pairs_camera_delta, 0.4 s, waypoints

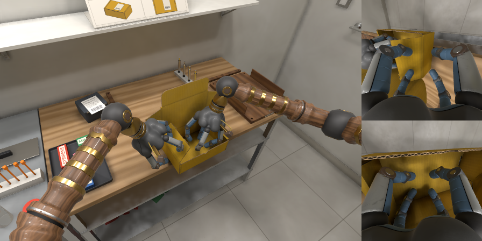R 82 95 930, -32 78 54, -92 -38 1, 56, tips 0 -36 176, 41 0 179, 0 40 179, -36 1 177. L -52 105 801, 44 40 80, -16 91 -37, 75, tips 0 48 179, 47 1 179, 0 -46 178, -47 0 179. Base. Camera 1607, 3 -70 -72

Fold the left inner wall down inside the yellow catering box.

R: position x=-2 y=+6 z=+5 rotation rx=+0.0 ry=-0.7 rz=+0.7 grip=+5 thumb thumb_x=+0 thumb_y=-5 thumb_z=+2 index index_x=+0 index_y=+0 index_z=+0 middle middle_x=+0 middle_y=+0 middle_z=+0 ring ring_x=-5 ring_y=-1 ring_z=+2 | L: position x=+25 y=+16 z=+40 rotation rx=-4.9 ry=-6.5 rz=+5.4 grip=+4 thumb thumb_x=+0 thumb_y=+0 thumb_z=+0 index index_x=+0 index_y=-1 index_z=+0 middle middle_x=-1 middle_y=-4 middle_z=+2 ring ring_x=+0 ring_y=+0 ring_z=+0 | base forward=+0 left=+0 turn_left=+0.0
